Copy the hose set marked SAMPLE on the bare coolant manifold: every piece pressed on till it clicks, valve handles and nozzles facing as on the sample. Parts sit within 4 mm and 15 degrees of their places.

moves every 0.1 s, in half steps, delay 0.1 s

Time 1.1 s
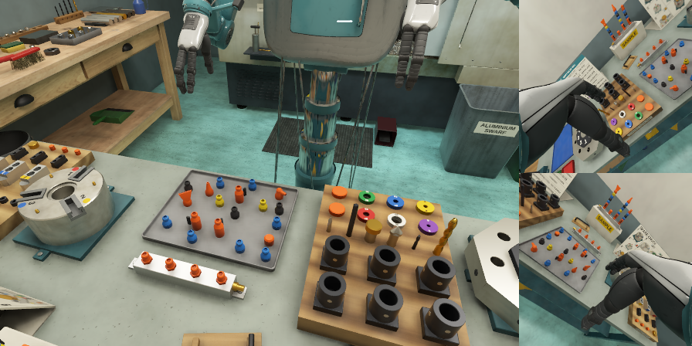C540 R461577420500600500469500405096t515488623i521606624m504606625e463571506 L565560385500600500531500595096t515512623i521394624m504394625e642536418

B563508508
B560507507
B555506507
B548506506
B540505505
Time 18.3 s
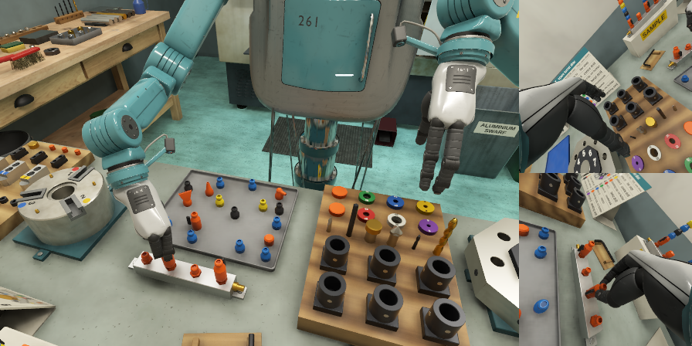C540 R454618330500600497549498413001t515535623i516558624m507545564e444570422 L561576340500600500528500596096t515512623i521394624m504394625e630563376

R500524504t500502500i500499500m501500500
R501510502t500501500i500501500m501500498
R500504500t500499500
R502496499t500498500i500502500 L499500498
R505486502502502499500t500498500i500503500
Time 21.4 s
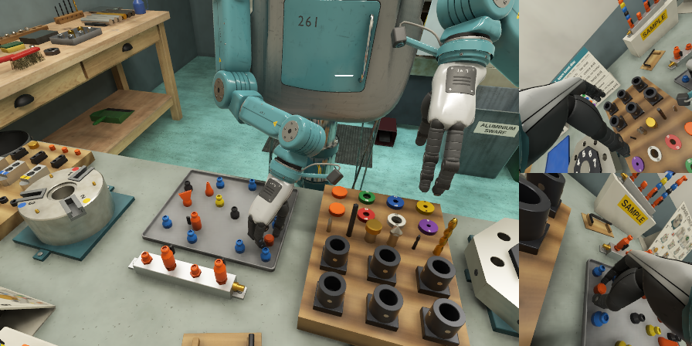C540 R501633349500600500428500431013t516526624i515564626m506544574e481587429 L560576339500600500528500596096t515512623i521394624m504394625e630563376

Rt500503500i501494500
Rt500501500i501496500
Rt501505499i501494498m500500499
Rt501511497i501489496m500500497
R497488499t501516495i502485494
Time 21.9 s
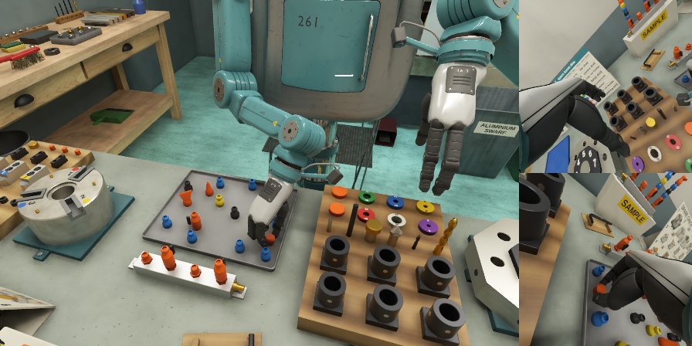C540 R501633349500600500428500431009t515527624i516560626m506544574e481587429 L560576339500600500528500596096t515512623i521394624m504394625e630563376

R494474496i502486495m500500497
R478462486t501516496i502485495m500500497
R459456473m500500497
R434460458m500500497
R414466445
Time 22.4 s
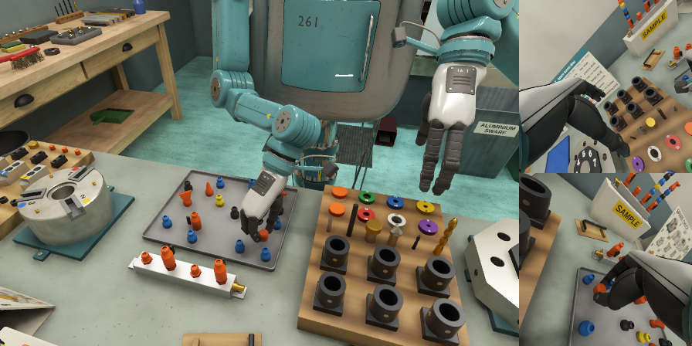C540 R496625346500600500428500431007t515529624i516559626m507544569e478586427 L560576339500600500528500596096t515512623i521394624m504394625e630563376

R405474439i503484494m500500497e453472461
R407482440e454470460
R418490448
R436496457m500500497
R458502471
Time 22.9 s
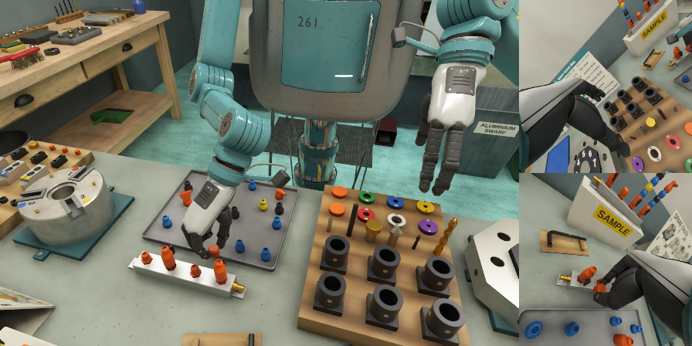C540 R473619331500600500428500431007t515529624i516559626m507544566e468579418 L560576339500600500528500596096t515512623i521394624m504394625e630564376

R474506483
R488504493
hold
hold
hold
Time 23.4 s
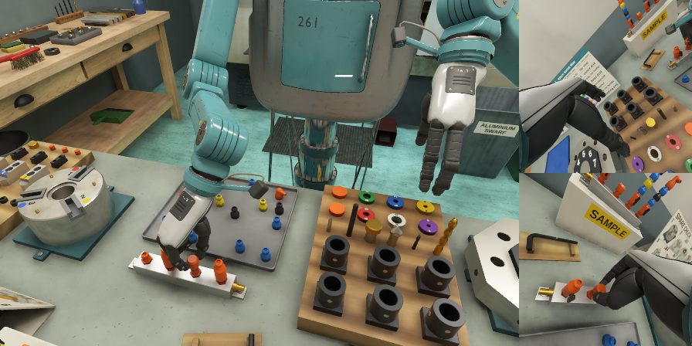C540 R466620326500600500428500431007t515529624i516559626m507544563e466576415 L560576339500600500528500596096t515512623i521394624m504394625e630564376

R500516500t503527490i504474488
R498530501t506540480i508462477m500501501
R498528501t507543477i509459473m500501500
R501518502t507544476i509458472
R499518503i509458473m500500499
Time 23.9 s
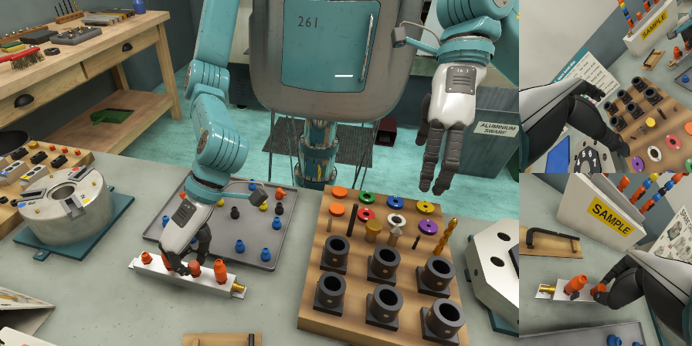C540 R466624326500600500428499431006t515531624i516559625m507545564e466577415 L560576339500600500528500596096t515512623i521394624m504394625e630564376

R500526504t507543477
R498532505502500499500
R499538507t506542477i510457472
hold
hold
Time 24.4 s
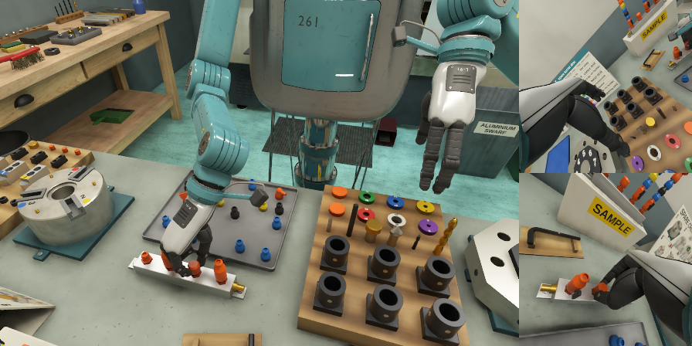C540 R466625327500600498428498431005t515531624i516559625m507545563e466577416 L561576340500600500528500596096t515512623i521394624m504394625e630563376

hold
R497520504t503523492i505476490
R498506501t501500500i500500501
R497500499t500499500i500501500
R497496499t500499500i500502500
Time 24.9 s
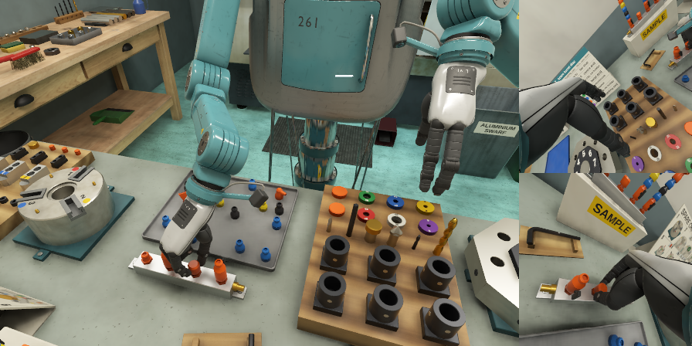C540 R466625326500600499428499431007t515530624i516559626m507545563e467577416 L561576339500600500527500596096t515512623i521394624m504394625e630564376

R500496500t500500499i500502499
R500494500t500499499i500503499
R499486503t500494500i500509500m500499504
R498476505500496500500t500493500
R496474520500480500500t500496501m500499508
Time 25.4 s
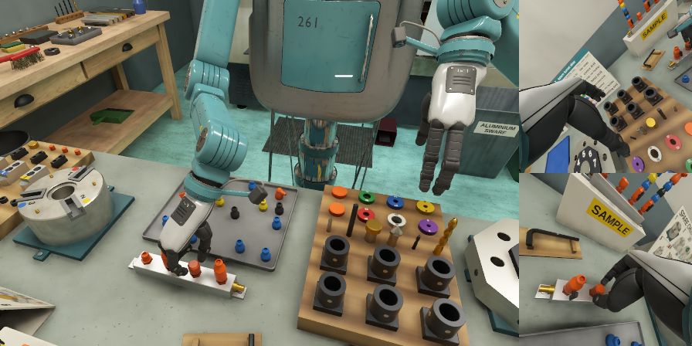C540 R466623327500600500428500431013t515526623i516564625m507544564e466577416 L560576339500600500528500596096t515512623i521394624m504394625e630564375

R495476536500460500500t500500501m499499507
R491484555500444500500m499500506e425512566
R488492568502434499500t500502500m500500502e412504580
R488498577502430499500m500501502e410496585
R489502578500430500500e412484586
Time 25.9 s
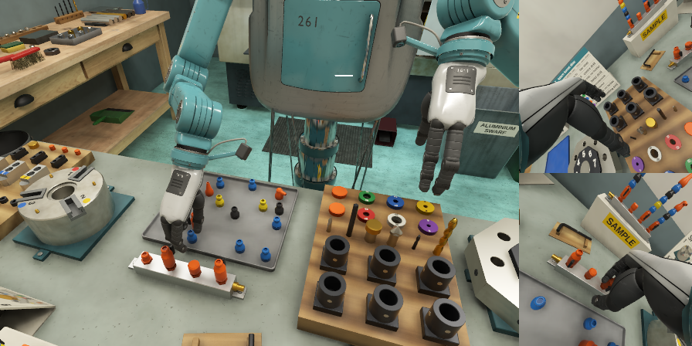C540 R464618340500600500466500406018t515523624i516570626m506543573e451579429 L560576339500600500528500596096t515512623i521394624m504394625e630563376

R489506576500430500500
R491510570502430499500m500500501
R493512554501440497500
R494510538501452497500
R495510522502468499500
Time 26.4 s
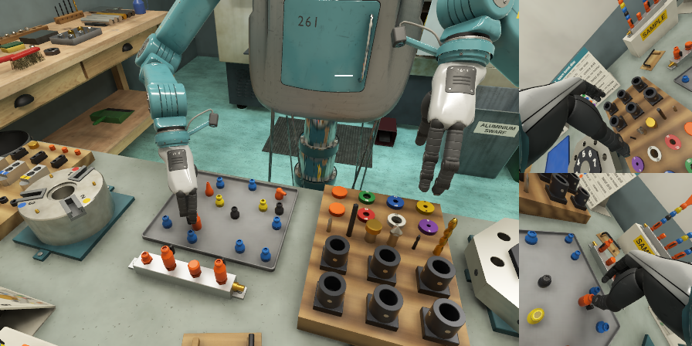C540 R462619356499600499520500402018t515524624i516570626m506544574e431572448 L560576339500600500528500596096t515512623i521394624m504394625e630563376

R496508511502482499500
R497506504499492498500
hold
R500502500500500500500
hold
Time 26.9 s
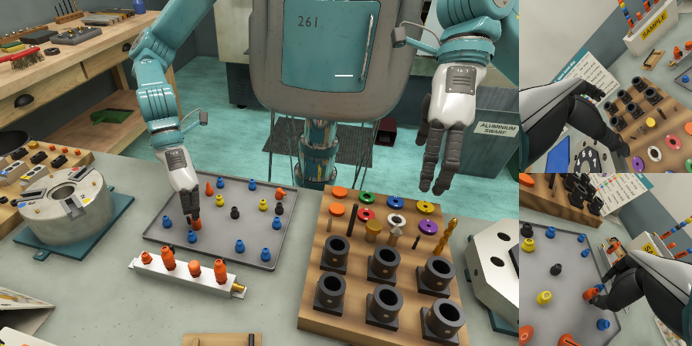C540 R461621359500600499536499407018t515524624i516570626m506543574e428569450 L560576339500600500528500596096t515512623i521394624m504394625e630563376

R500502500t500502500i499496500
R501514502t500504500i499494500
R501526502t500504500i500494500
R501528502t500504500i501493500
R500520500t500504500i501493500
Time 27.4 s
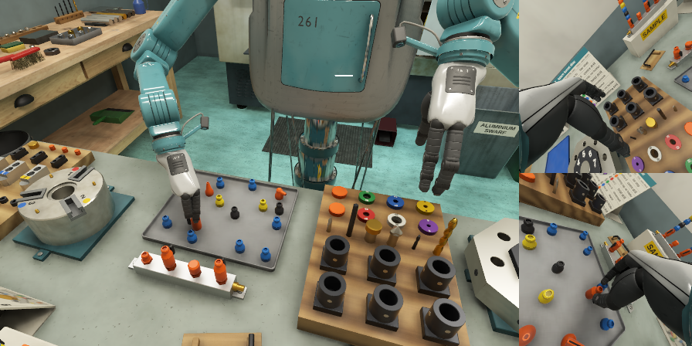C540 R461624360500600500536500407012t515527624i515565626m506543574e428570450 L560576339500600500528500596096t515512623i521394624m504394625e630563376

Rt500504500i501494500
R500502500t500504500i501493500
Rt500504500i501493500
Rt500502500i500495500
Rt500505498i500494497m500500499
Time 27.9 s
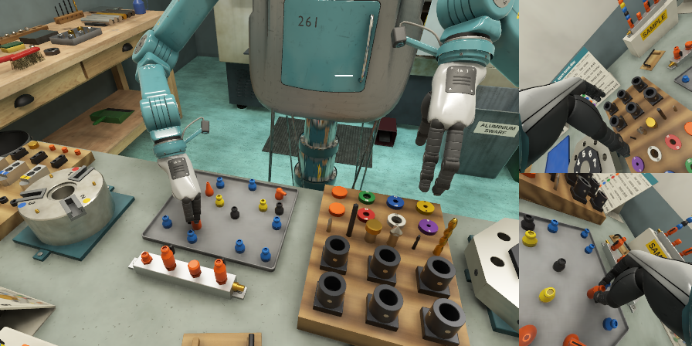C540 R461626360500600499536499407004t515531625i516557627m506544574e429571450 L560576339500600500528500596096t515512623i521394624m504394625e630563376

R500500500t501511496i502488494m500500497
R499488498t502517495i503485493
R496474495502502499500t501516495m500500497
R490464487500520500500m500500497
R483464479500542500500m500500497
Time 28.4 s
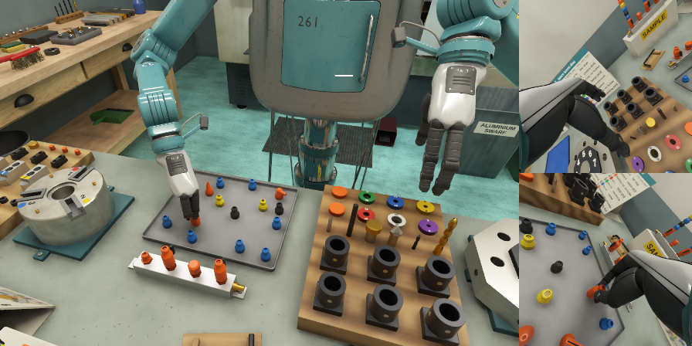C540 R461624359500600500536500407002t516533624i517556625m506544571e428570449 L560576339500600500528500596096t515512623i521394624m504394625e630563376

R476466467500562500500m500500497
R469470457500574500500
R465476450500578500500m500500497
R463482449501578502500
R461486450501580502500
